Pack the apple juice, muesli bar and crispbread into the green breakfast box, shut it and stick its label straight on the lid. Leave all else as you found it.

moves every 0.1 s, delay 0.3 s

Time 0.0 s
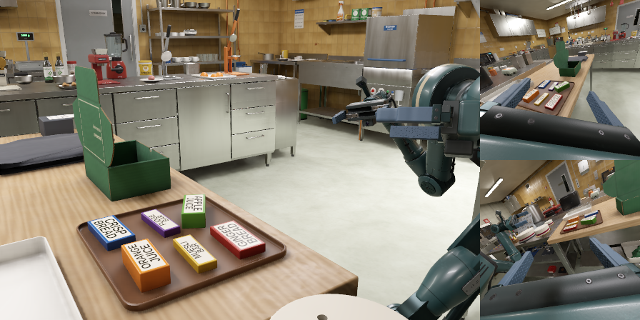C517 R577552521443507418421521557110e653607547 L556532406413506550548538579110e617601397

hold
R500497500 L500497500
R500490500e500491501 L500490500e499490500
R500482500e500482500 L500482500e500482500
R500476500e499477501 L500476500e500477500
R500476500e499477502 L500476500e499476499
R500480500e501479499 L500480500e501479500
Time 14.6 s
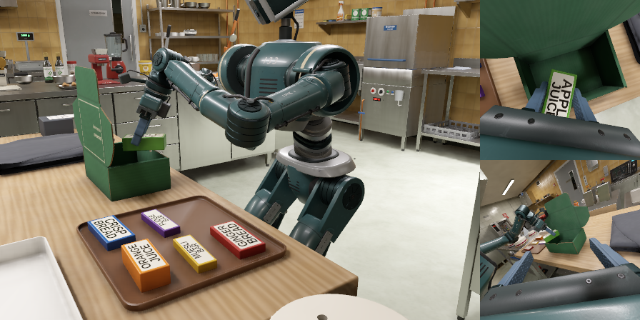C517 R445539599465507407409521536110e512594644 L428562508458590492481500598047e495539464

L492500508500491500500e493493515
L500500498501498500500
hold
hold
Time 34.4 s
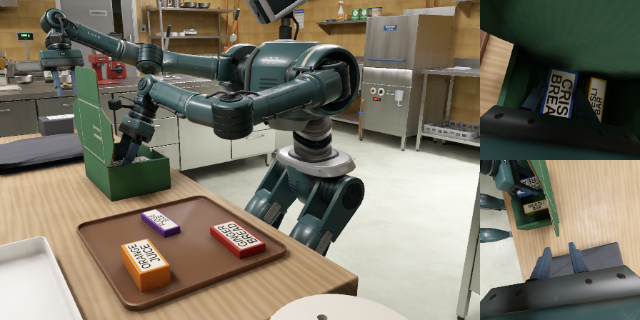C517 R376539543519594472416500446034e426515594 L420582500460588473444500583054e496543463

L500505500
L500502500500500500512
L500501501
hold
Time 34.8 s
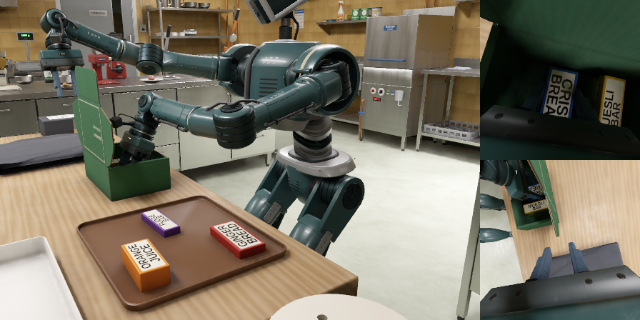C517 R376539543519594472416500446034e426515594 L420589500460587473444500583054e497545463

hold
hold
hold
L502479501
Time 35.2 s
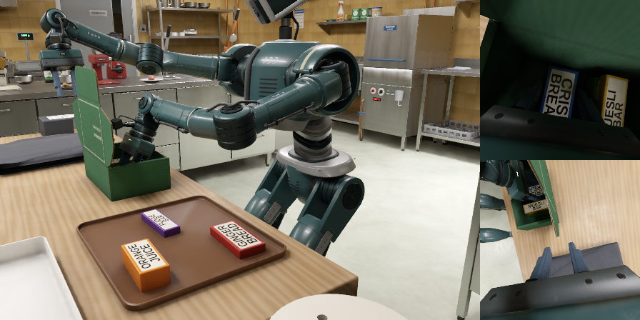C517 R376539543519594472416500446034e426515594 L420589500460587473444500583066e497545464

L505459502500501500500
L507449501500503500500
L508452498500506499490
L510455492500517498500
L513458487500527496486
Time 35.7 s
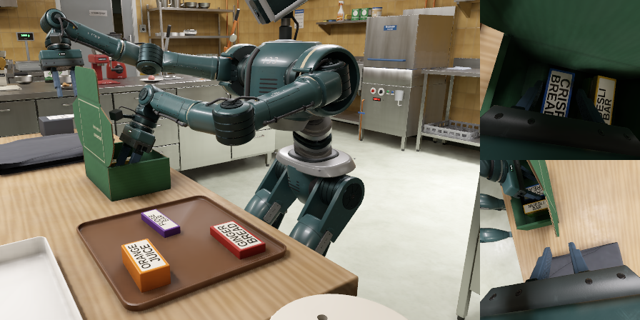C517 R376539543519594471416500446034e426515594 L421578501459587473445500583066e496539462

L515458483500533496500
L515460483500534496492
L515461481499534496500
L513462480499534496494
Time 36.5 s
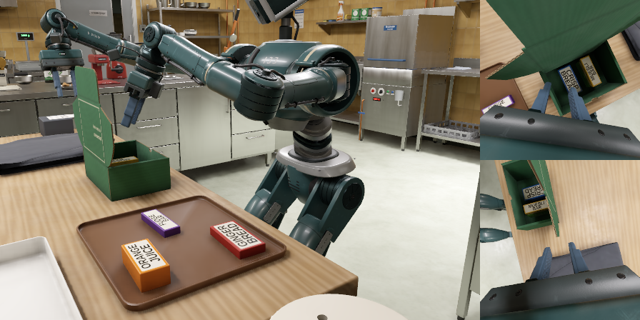C517 R376539543519594471416500446034e426515594 L432543489459591505519503598034e511524446

L487486461499533496500
L486489461499532496500
L490493474499521498500
L496497488499509500500
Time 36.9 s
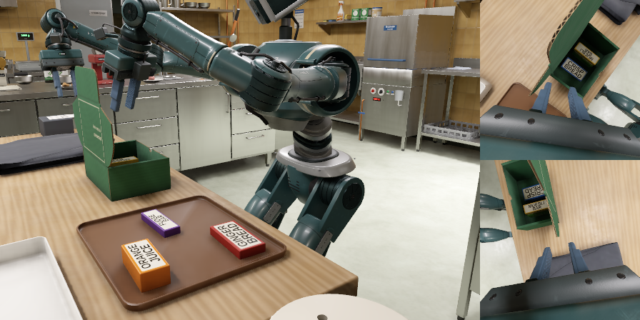C517 R376539543518594472416500446034e426515594 L430534475471593522563501578034e509519448

L499500498499502500500
L500501499
hold
hold
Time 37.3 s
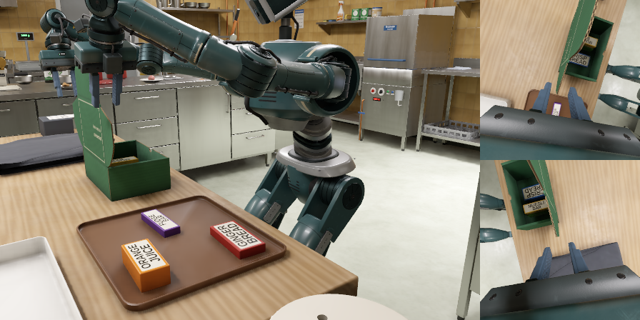C517 R376539543518594472416500446034e426515594 L427531466480594528580500560034e505515452

hold
hold
Re500496503
hold
Re501493506
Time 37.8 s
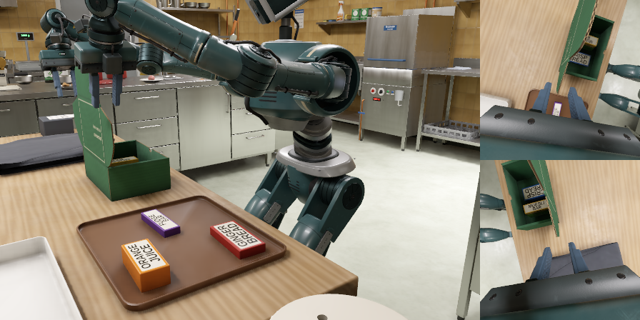C517 R376539543519594472416500446034e426515594 L427532466480594528580500560034e505515452

Re501491505
Re501490505
hold
R500500500
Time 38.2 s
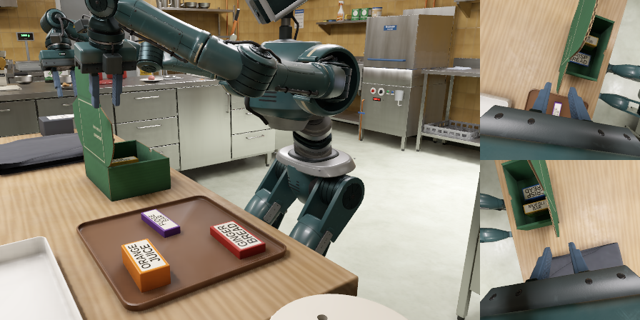C517 R376539543518594472416500446034e426512596 L427532466480594528580500560034e505515452

Re500497501
hold
hold
hold
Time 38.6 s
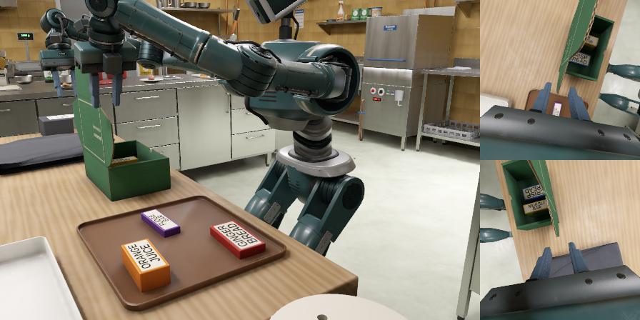C517 R376539543518594472416500446034e426510597 L427532466480594528580500560034e505515452

R505504493 L499507503500501500500
R511509485500500500497 L498515506500502500497
R513512481 L497520507500503500500
R513512482 L497520506500503501500
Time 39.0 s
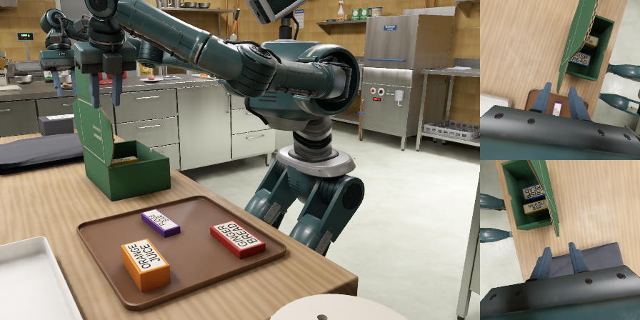C517 R376539542518594471416500446034e426510597 L427532467480594528580500559034e505516452

R513511482 L497519506500503501500
R512510483499501500469 L497518506500503500469
R508507489 L498511504
L499504502
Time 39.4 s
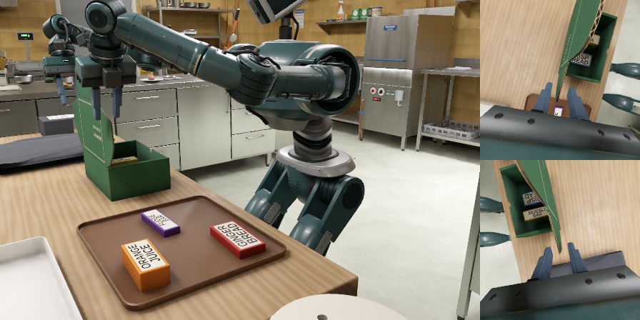C517 R382544535518594471416500446031e425514598 L426541469481594528583500556031e505520451

hold
hold
hold
R500499500500502500500 L501500501500498500500
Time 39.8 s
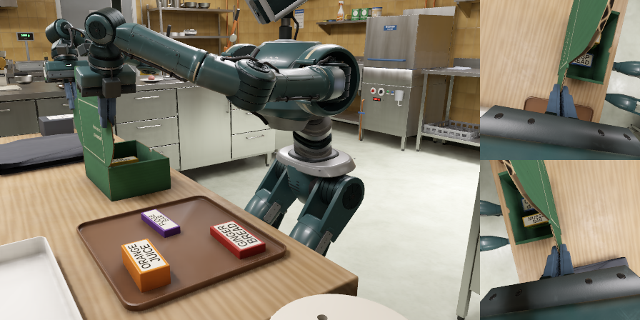C517 R384546532518594471415500447002e425516599 L425543470481594528584500555002e505522451

R503500501500511500500 L504500503500489500500
R507500503500522500500 L506500505500478500500
R510500504500528500500 L507500508500472500500
R510500503500529500500 L507500509500471500500
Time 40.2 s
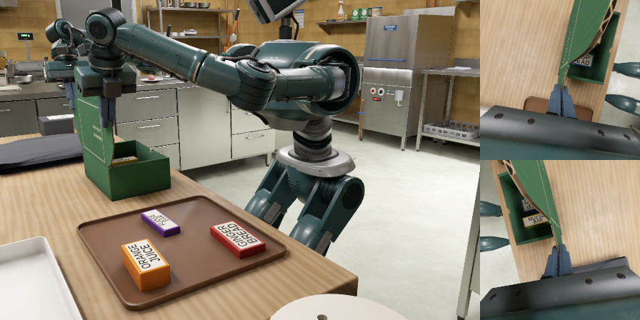C517 R384546532516594470412500452002e425516601 L426543471479594527580500560002e506522450

R510500502501529500500 L506500509500471500500
R510500501501529500500 L505500509500471500500
R510500500501529500500 L503500510500471500500
R510500499501529500500 L502500510500471500500
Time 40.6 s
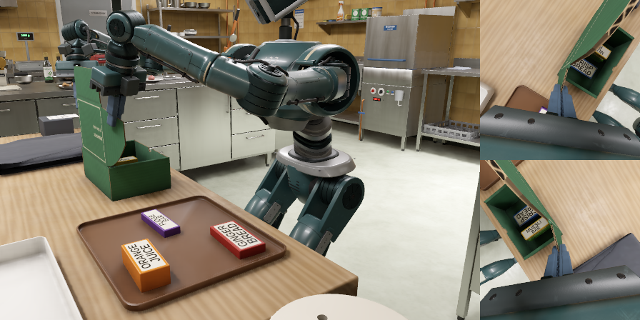C517 R388546533503594465400499490002e424518613 L428543474470594516550501587002e511524446

R509500498501529499500 L501500511500471500500
R509500497501529499500 L501500511500471500500
R509501496501529499500 L499500510500471500500
R509501495501529499500 L498500510500471500500
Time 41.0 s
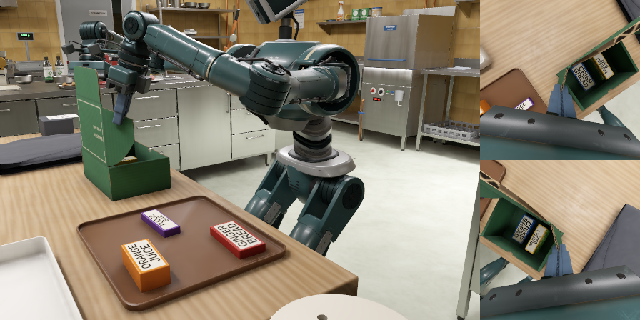C517 R392546533489593466405500531002e425517618 L430543478465594503510500599002e511523446

R508501494501529499500 L497500509499471500500
R507501494501529499500e501488487 L496500510499471500500
R506501493501529499500e501489483 L495500509499471500500e484488516
R506501494500527501500 L496501509499473501500e490480513
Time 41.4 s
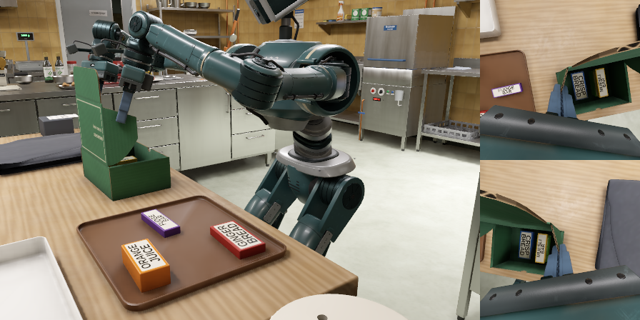C517 R396546531476593473426500567002e425514615 L429543482467594489468500595002e506520450

R509505501496517506500 L503504509495484507500e501482502
R512508508491506513500 L512508510491495514500e512492490
R515512512489500517500 L517511510488501517500e515501486
R514513512490498518500 L517513509488502517500e512506488
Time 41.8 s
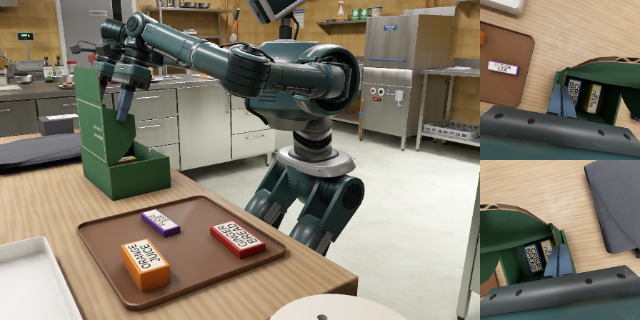C517 R399546528465592481453501588002e425511612 L428544486469592477438499578002e503514454

R513514511491498517500 L515514508488501517500
R513515511491499517500 L515515508489501517500
R512517510491499517500 L514517507489501517500
R510517509491499516500 L513516506490501515500
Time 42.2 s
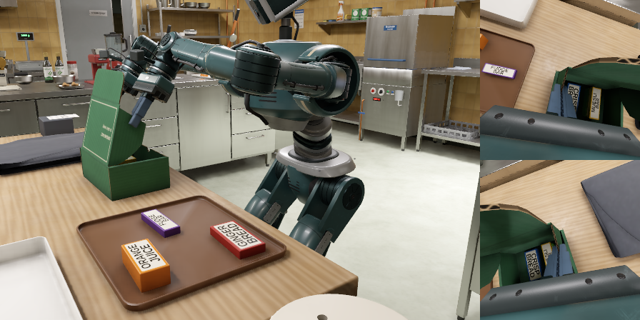C517 R405551533444575465451503587002e426516626 L435548490447575462440498580002e508516449

R506512505495500510500 L508511504494501510500
hold
R498500500 L501502500501500500500
hold
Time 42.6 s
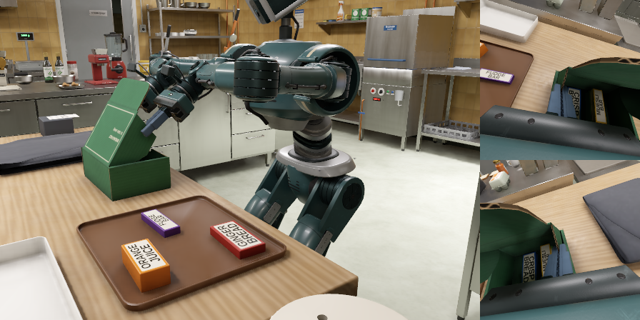C517 R410557536430555454448504585002e428524633 L439554492432556453442498581002e507519449

L501501500501500500512
hold
L502498502
L510491507e500483502
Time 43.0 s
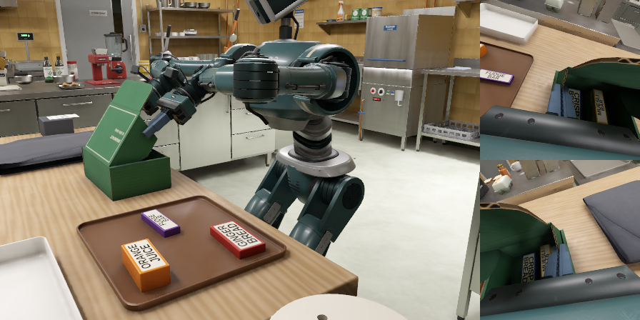C517 R410557536430555455448504585002e428524633 L440554492432556453442498581008e507519449

L519485509e502468504
L524484497e515467494
L525490482503500499505e530483482
L518493480516499498500
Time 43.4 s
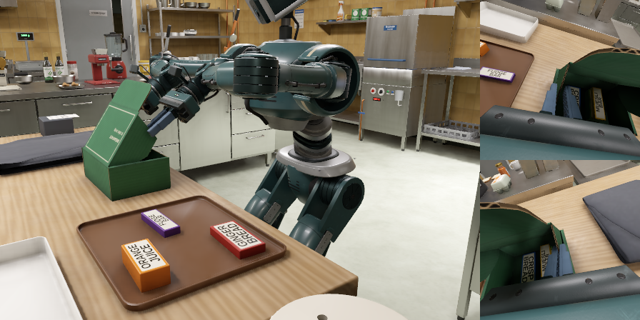C517 R410557536430556455448503585002e428524633 L444551495431556453442497582014e508513450

L509494488529498498508
L503493493535497498500
L502491494537497498505
L501490494537498498500
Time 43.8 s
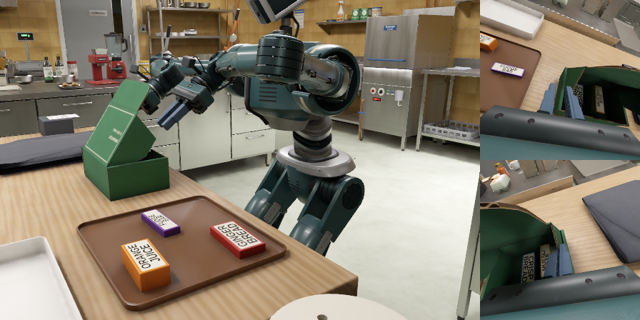C517 R410557536430556456448503586002e428524633 L452547489433565465441481579025e523511440

L501489495537498498505
L500488497537498498500e535513491
L498487499537498498500
L497489501536498498500
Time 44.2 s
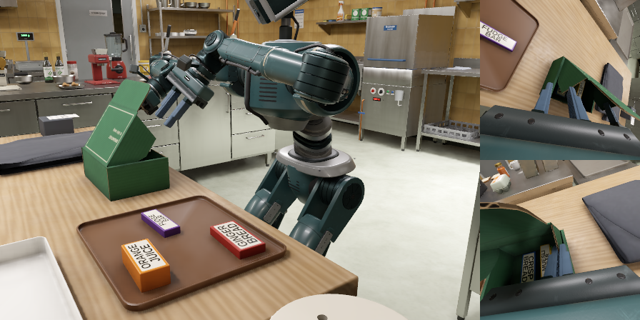C517 R410557536430556456448503586002e428524633 L452543486435576502438446557035e540519433

L496490503537498498500
L496491505537498498500
L495490506537498498500
L495490506536498498500
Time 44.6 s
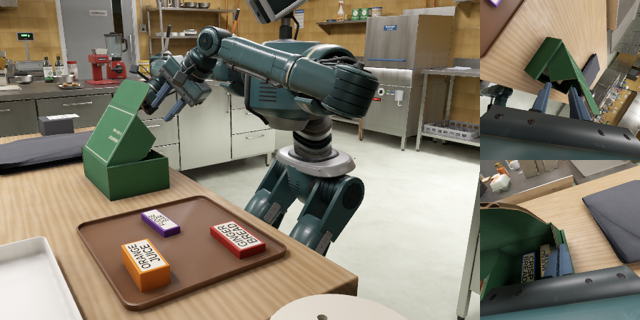C517 R410557536430556456448503586002e428524633 L452538486437567539436426521035e550525431

L495489505536498498500
L495488504537498498500
L494488504535498498500
L496493503523499499500
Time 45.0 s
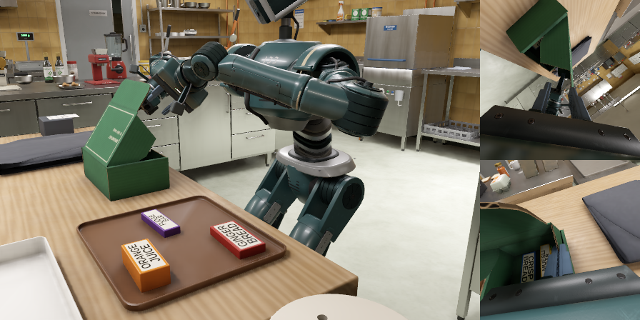C517 R410557536430556456448503586002e428524633 L450534488437539567433428479035e554533431

hold
hold
L500500500
hold
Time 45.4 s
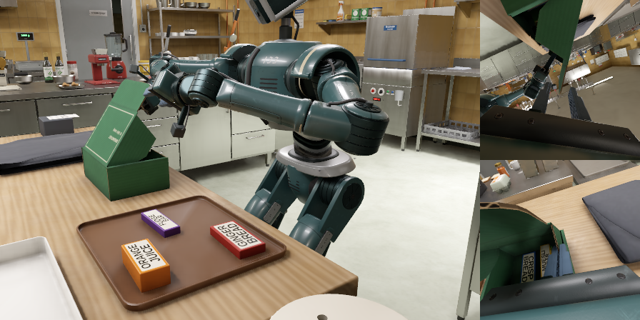C517 R410557536430556456448503586002e428524633 L448531489436516575433440456035e555540432

hold
L493498507499498502500
L485497514498497503497
L483498518498498502500
L485500518
L487501518
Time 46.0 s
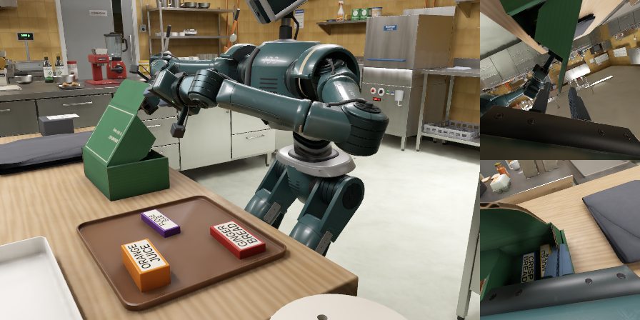C517 R410557536430556456448503586002e428524633 L446530491434516574435439455035e552540432

L488500517500500500469
L492500510
hold
hold
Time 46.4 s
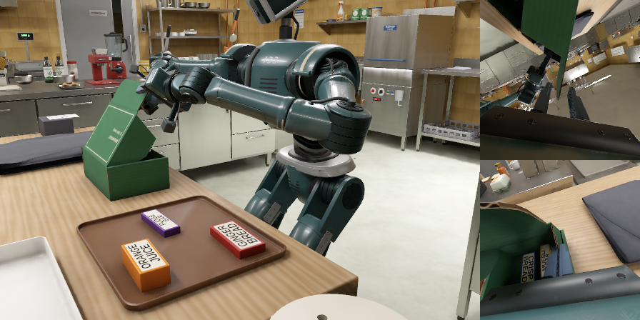C517 R410557536430556456448503586002e428524633 L440530498434516573436437456027e545539433

hold
hold
R499501500500500500512
R500501500
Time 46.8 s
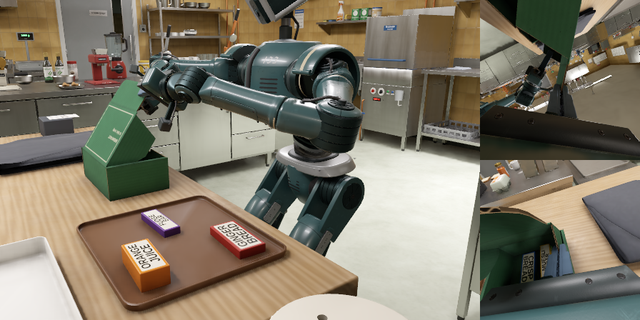C517 R410557536430556456448503586002e428524633 L439530500434516573436438456003e544539433

R502499502 L501500501499500502500
R512490507 L504505504493500510500
R519482516500500500500 L508509506487500519500
R508486526500497496500 L510512507485500523500
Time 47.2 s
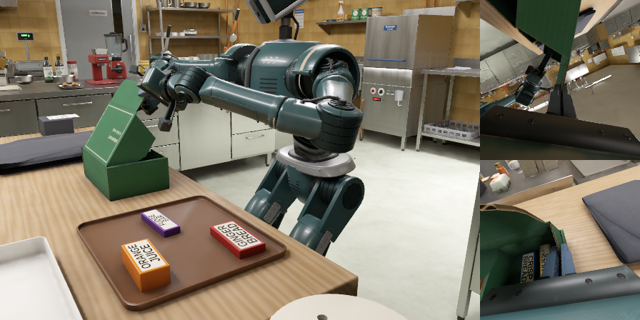C517 R409557536430556456448503585014e428524633 L439530500434516573436437456002e544539433

R489492533501494492506 L509513507484501523500
R475491529501491489500 L507513506484501524500
R469483518501488487515 L507514506483500525500
R466474498500487487500e505489505 L506514504483500524500
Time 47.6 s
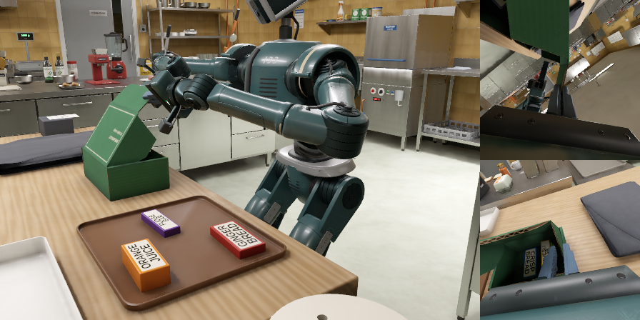C517 R413552544433559454446505584014e433522645 L442534502430511570455417468002e548544433

R464468482500487486519e490483481 L505515504483500524500
R466468470501486485500 L503516503483500524500
R470473464501485484520 L502515502483501525500
R484490456501484482500 L501514502483501525500
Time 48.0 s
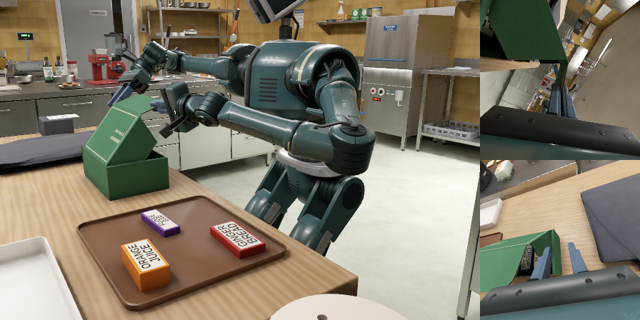C517 R400543549453569445435515574037e436518650 L445539504427504568486401490002e552555436

R500509450501483481515 L500515501483501524500
R512524449501483482500 L499515500483500525500
R519531452500486484512 L498514500483500525500
R523535454500487485500 L497513499483500525500
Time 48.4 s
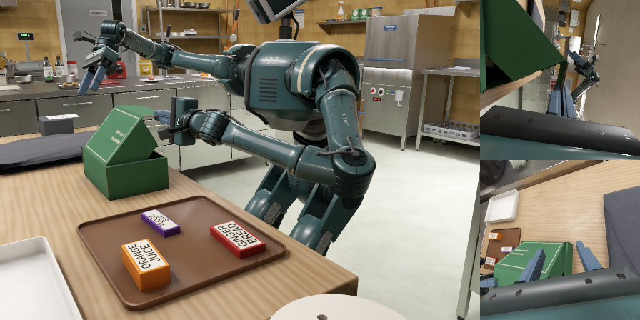C517 R390536533484578439426531559065e427515628 L445546505428495569520403514002e555570444

R523534454500487485511 L496512498484500523500
R522533455500487485500 L497508499489500515500
R522531458500488486500
R514520474500492491500
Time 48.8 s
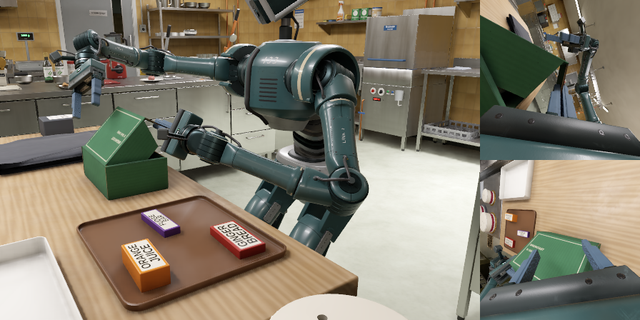C517 R398549512516578440424549543086e424522607 L445552504431487571550421534002e554582455

R505507490500497497500
L501500501499500500500
hold
hold
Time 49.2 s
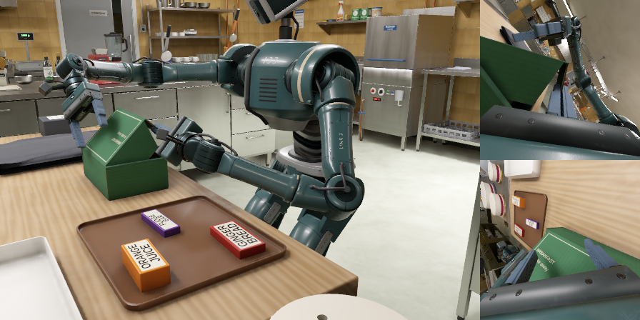C517 R405559498537574444428561533091e425527591 L444553504432485572557428539002e554584456

hold
hold
R506510496500500501500
R511519492499499502500
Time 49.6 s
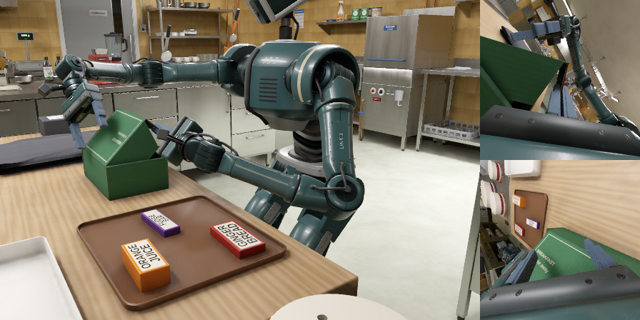C517 R405559498537574444428561533091e425527592 L444553504432485571557428539002e554584456

R513522491
R510516492
R506509495
R502503498 L500499501499500500517
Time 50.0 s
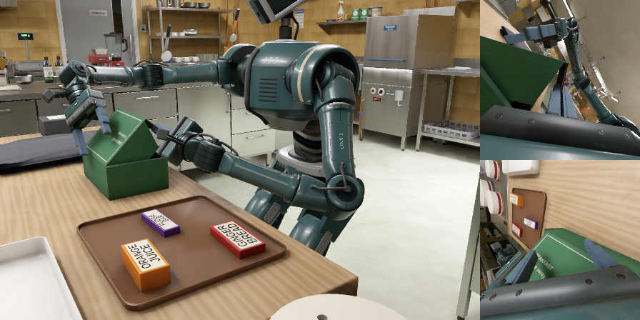C517 R409565496536574444426560532091e425530592 L444553504432485571557428539002e554584456

L504493502
L508486503499500500524
L510484499
L512484494499500500504
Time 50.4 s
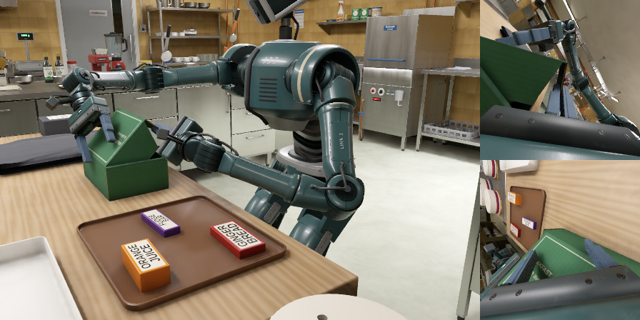C517 R410567495536574444426560532091e426532591 L445552504432485571557428539013e554583456

R500500500 L515486485498500499500
L516488480497498497485
L510485487493495494500
L502479499489491490500
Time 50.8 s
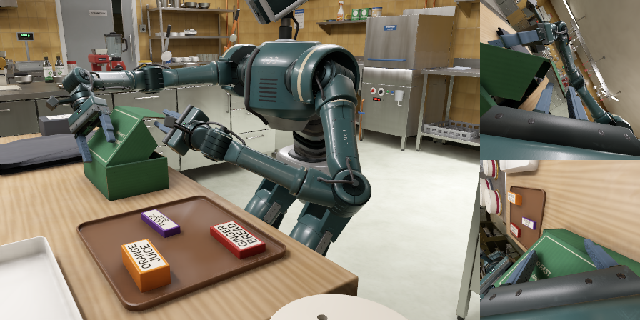C517 R410567495536574444426560532091e426532591 L450546502431487571556428541026e558578451

L497478506487490489497
L493486510487490489500
L488495515488490490500
L484499519488490489500
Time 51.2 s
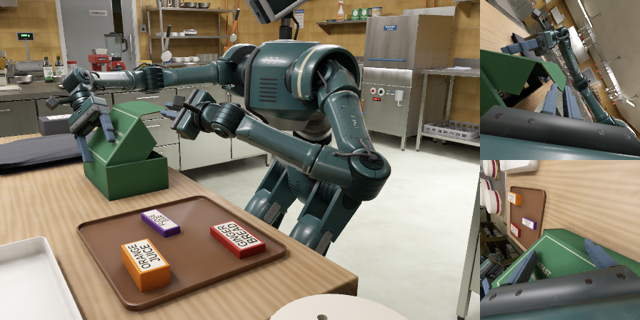C517 R410567495536574443426560532091e426532591 L452537500423508563541430558009e561558438

L479501524485488487500
L473503528482485485491
L471502531480483484500
L473502529481484485500
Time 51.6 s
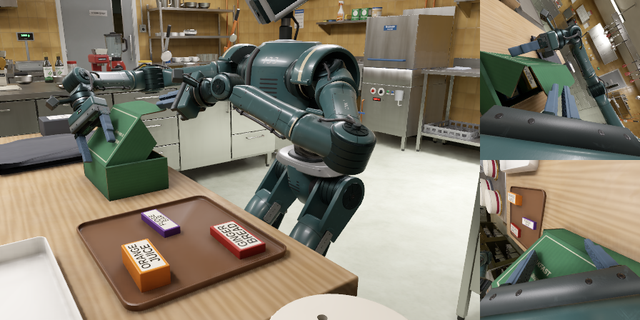C517 R410567494536574444426560532091e426532591 L446537508418529550522436574009e544550436

L484501518488489490500
L495501506495495496500
hold
hold
